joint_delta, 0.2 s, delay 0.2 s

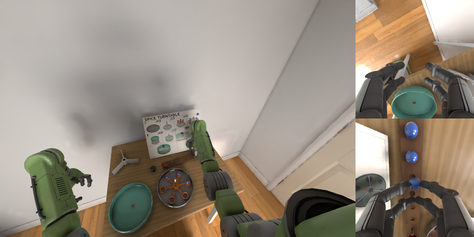R joints 5 17 40 47 133 131 -63, 595 -238 43, 0 0 -100, -98 -19 0, 20, tips 18 -17 146, 18 19 146, -18 7 142, -18 -7 142. L joints 28 -15 83 46 119 149 -109, 451 396 119, -1 0 -100, 94 -34 0, 42, tips 19 29 146, 18 -29 146, -18 -29 146, -18 29 146. Torso joints 744. Base. Camera 120 -17 754, 77 -16 -61, -20 -98 0

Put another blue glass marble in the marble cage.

R461339618614406630604486t500503499i500495499m500506502r500494502 L500501499500500500500501t500500500i500499500m500500500r500500500
